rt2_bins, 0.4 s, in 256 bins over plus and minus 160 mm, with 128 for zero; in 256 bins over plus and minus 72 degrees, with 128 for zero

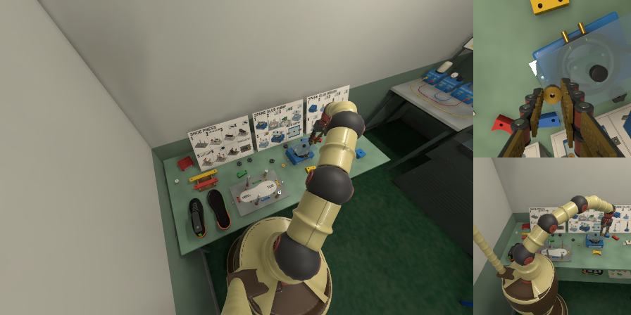R 649 -482 149, -1 -1 -100, 19 98 -1, 24. Base. Camera 52 169 1014, 54 -9 -84, -18 -98 0

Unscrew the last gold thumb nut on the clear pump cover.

0 128 128 128 129 129 219 219 128 128 128
